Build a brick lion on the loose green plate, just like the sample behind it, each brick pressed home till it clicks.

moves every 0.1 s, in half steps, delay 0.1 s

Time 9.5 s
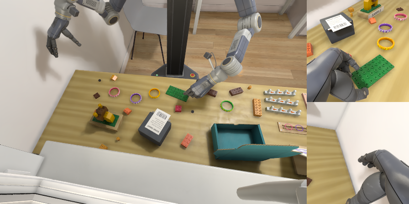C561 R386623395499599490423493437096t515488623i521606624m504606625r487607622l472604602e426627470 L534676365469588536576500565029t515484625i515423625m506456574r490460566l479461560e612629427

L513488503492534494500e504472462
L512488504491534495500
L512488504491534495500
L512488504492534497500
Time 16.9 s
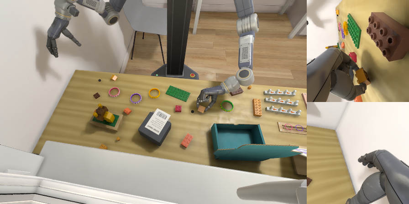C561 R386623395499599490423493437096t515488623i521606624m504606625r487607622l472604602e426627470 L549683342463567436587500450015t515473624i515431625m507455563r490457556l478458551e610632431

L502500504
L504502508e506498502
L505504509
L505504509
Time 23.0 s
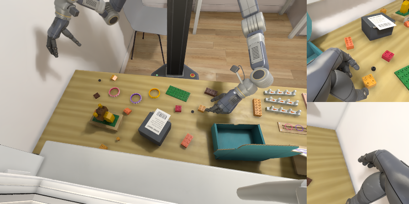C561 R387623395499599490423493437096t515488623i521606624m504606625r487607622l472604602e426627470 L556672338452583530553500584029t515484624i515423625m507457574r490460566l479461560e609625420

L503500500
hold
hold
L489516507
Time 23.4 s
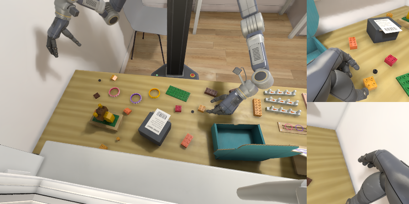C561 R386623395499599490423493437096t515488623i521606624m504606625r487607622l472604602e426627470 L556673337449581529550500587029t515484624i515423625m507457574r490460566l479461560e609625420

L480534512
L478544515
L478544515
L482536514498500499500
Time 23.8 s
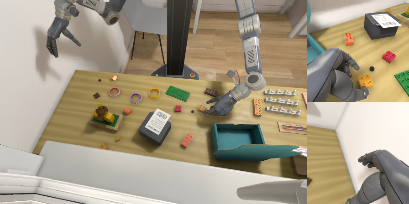C561 R386623395499599490423493437096t515488623i521606624m504606625r487607622l472604602e426627470 L552681340449581529550500587029t515484624i515423625m507457574r490460566l479461560e606628422

L487526510
L495512506
hold
L502500501
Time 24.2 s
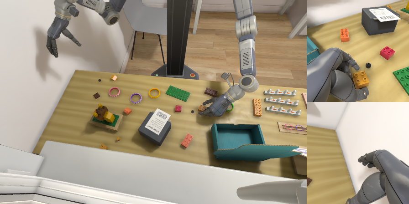C561 R386623395499599490423493437096t515488623i521606624m504606625r487607622l472604602e426627470 L550685341449581529550500587029t515484624i515423625m507457574r490460566l479461560e604629422

hold
hold
Lt500495500i500504500
L502496501i500505500
Lt500495500i500505500
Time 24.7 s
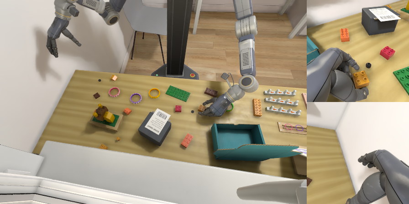C561 R386623395499599490423493437096t515488623i521606624m504606625r487607622l472604602e426627470 L550685341449581529550500587025t515481624i515425625m507457574r490460566l479461560e604629422

Lt500496500i500505500
Lt500496500i500505500m500500501
Lt500496500i500505500
Lt500496500i500505500
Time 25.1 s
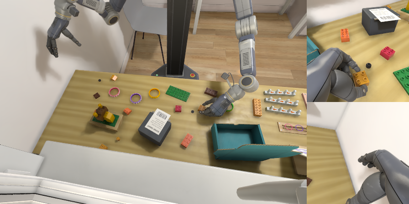C561 R386623395499599490423493437096t515488623i521606624m504606625r487607622l472604602e426627470 L550685341449581529550500587017t515476624i515431625m507457574r490460566l479461560e604629422

Lt500498499i500502499
Lt500494498i500507498m500500498r500500498l500500499
Lt501489497i502511497m500500497r500500497l500500497
Lt501487497i502512497m500500497l501500497
Lm500500497r500500497
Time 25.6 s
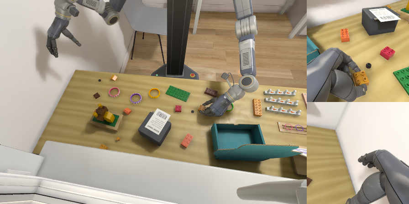C561 R386623395499599490423493437096t515488623i521606624m504606625r487607622l472604602e426627470 L550685341449581529550500587015t515475624i515433625m507457573r490460564l478461558e604629422

L500496503m500500497r500500497l501499498
L498482506m500500497l501500498e511496499
L493466512m500500497r500500497l500500498
L475460531m500500497l500500498
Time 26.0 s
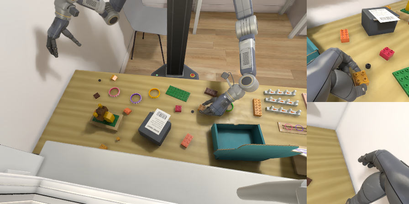C561 R386623395499599490423493437096t515488623i521606624m504606625r487607622l472604602e426627470 L549682341449581529550500586015t515475624i516433625m507457568r490460561l479460555e606629423

L454464553
L438474569502498501500m500500497r500499497l500499498
L433484572502496501500
L436496569
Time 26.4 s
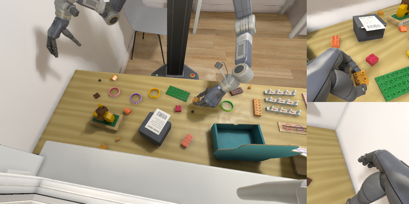C561 R387623395499599490423493437096t515488623i521606624m504606625r487607622l472604602e426627470 L538676353449581529549500587015t515475624i516433625m507457565r490459558l478460552e606636435

L446508559m500499498r500499499l500499499
L466520540
L487526520
L497518508m500499500r500498499
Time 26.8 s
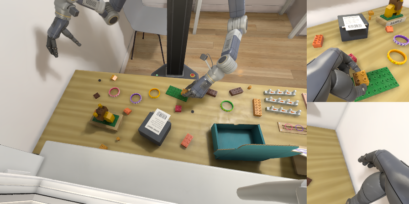C561 R386623395499599490423493437096t515488623i521606624m504606625r487607622l472604602e426627470 L528679364449581528548500588015t515475624i516433625m507456563r490458556l478459551e602640442

L500506503
hold
L503498502500498500500
hold
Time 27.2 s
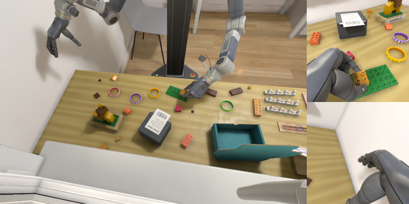C561 R386623395499599490423493437096t515488623i521606624m504606625r487607622l472604602e426627470 L528680364449581528548500588016t515475624i516433625m507455563r490457556l478459551e601640442

hold
L500506500497498500500
L500514500e502502504
L500512503499498502500e503500502
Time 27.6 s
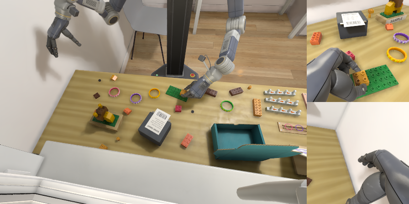C561 R386623395499599490423493437096t515488623i521606624m504606625r487607622l472604602e426627470 L528681364448581527547501588016t515475624i516433625m507455563r490457556l478459551e601640443

L502506501
L502504501
L502504501
hold
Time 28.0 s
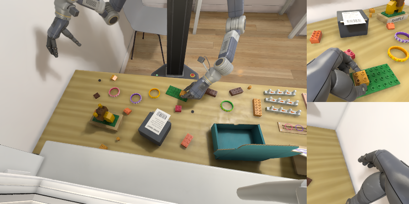C561 R386623395499599490423493437096t515488623i521606624m504606625r487607622l472604602e426627470 L528683364447581526546502589016t516475624i516433625m507455563r490457556l478459551e601640443

hold
L502500501
L502496501
L503496502
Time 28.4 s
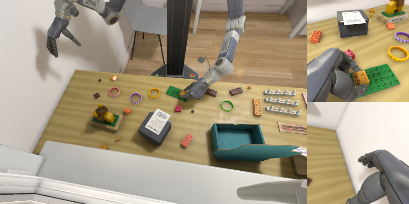C561 R386623395499599490423493437096t515488623i521606624m504606625r487607622l472604602e426627470 L528683364447581526546501589016t516475624i516433625m507455563r490457556l478459551e601640443

L503498502
L503502502
L502506501
hold
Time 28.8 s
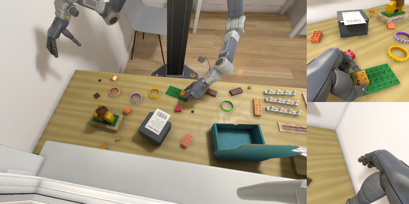C561 R386623395499599490423493437096t515488623i521606624m504606625r487607622l472604602e426627470 L528683364447581526546501589016t515475624i516433625m507455563r490457556l478459551e601640443

hold
hold
L502510501496500502500t502478494i503522493m500500501r500501501l501500501
L503516502492500504500t504464485i506535483
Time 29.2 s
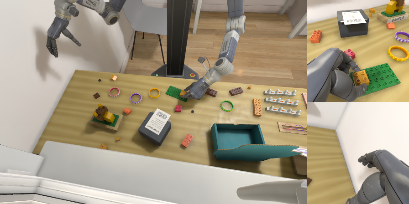C561 R386623395499599490423493437096t515488623i521606624m504606625r487607622l472604602e426627470 L528683364447581525546503589015t516475624i516434625m507455563r490457556l478459551e601641444

L502520504495500503500t504458480i507540479
L502522504496500502500t504457480l500500499
L502520504i508540478m500500499r499499499
L502520504
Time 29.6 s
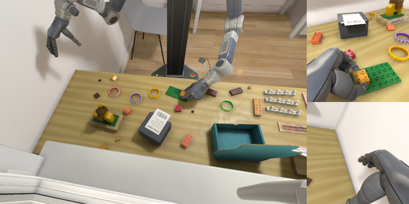C561 R386623395499599490423493437096t515488623i521606624m504606625r487607622l472604602e426627470 L528684364445580522546508588013t518472623i515433625m507455564r490457557l478459551e600641445

L500520503507500495500
L500520500511500493500
L500520500509500495500
hold
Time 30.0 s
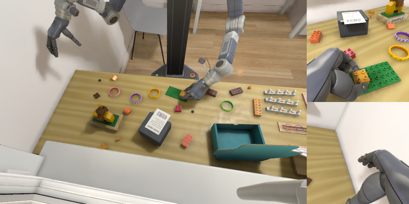C561 R386623395499599490423493437096t515488623i521606624m504606625r487607622l472604602e426627470 L528684363446580526547503588013t518473623i516433624m507455563r490457556l478459551e601640443

hold
L500508503
L500500503t501468487i505532486
L500500500t501489497i502512497
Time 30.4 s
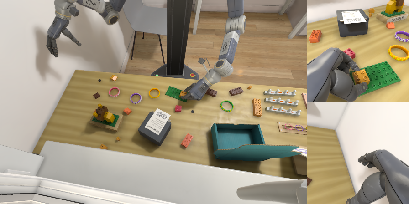C561 R386623395499599490423493437096t515488623i521606624m504606625r487607622l472604602e426627470 L528684363447581526547502588014t517473624i516433624m507455563r490457556l478459551e601640442

L502500501t501501500i500499500
Lt501501500i499498500
Lt500502500i499497500
Lt501503500i500497500
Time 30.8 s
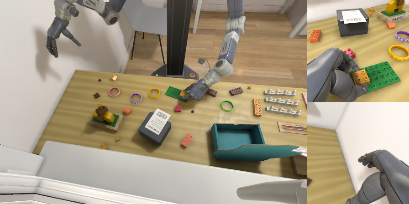C561 R386623395499599490423493437096t515488623i521606624m504606625r487607622l472604602e426627470 L528684363447581527547501588018t518476624i515430625m507455563r490457556l478459551e601640442

Lt499506500i500495500m500501505r500502503l500500503
Lt498504500m500501506r500501503l500501503
R504498501 L502496501t497502500i499499500m500500506r500502506l501502506
R516500500495496496500 L507482501i500501501m499500506r500501504l500501504
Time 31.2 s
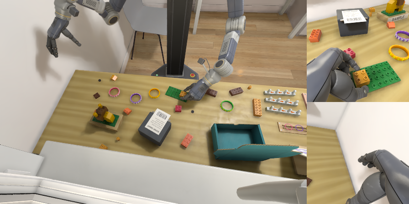C561 R387623395499599490423493437096t515488623i521606624m504606625r487607622l472604602e426627470 L528684363447581527547501588024t516480624i515426625m507456569r490459560l478460555e601640443

R528502499490490490500 L517466501i500501501m499501505
R534502499485486483500 L541460499r500500502l500500502
R535502497483484479500 L564460497m500500502r500500502
R534500499483484479500 L578466495r500500502e525494510
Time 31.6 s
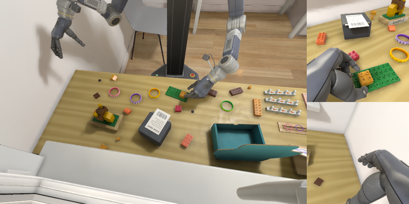C561 R394623394512597481428495430096t515488623i521606624m504606625r487607622l472604602e430630471 L536676363447581526546502589024t515480624i515426626m506457573r490459564l478460558e603640444

R532502498485484478500 L577474497r500500502l501500501e528492507
R534502496485482478500 L561482497500500500500
R534504496485482478500 L542486498
R532504498486484476500 L523492500
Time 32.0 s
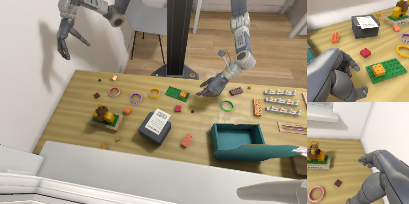C561 R402624392531591472437498422096t515488623i521606624m504606625r487607622l472604602e433633472 L549672362447581526546502589024t515480624i515426626m506457574r490459565l479460559e608639446

R531504496486484476500
R531504496488486480500
R531502496493490487500
R520500498496494492500
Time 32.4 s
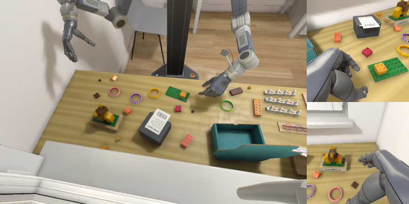C561 R409625391547583469445500416096t515488623i521606624m504606625r487607622l472604602e437635472 L550672362447581526546502589024t515480624i515426626m506457574r490459565l479460559e608639446

hold
hold
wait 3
R502498504
hold
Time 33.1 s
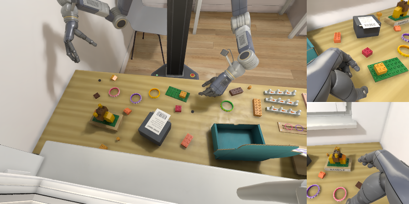C561 R409624391548582469446500416096t515488623i521606624m504606625r487607622l472604602e437635472 L550672362447581526546502589024t515480624i515426626m506457574r490459565l479460559e608639446

hold
hold
B503499499
B512497496
B524493492
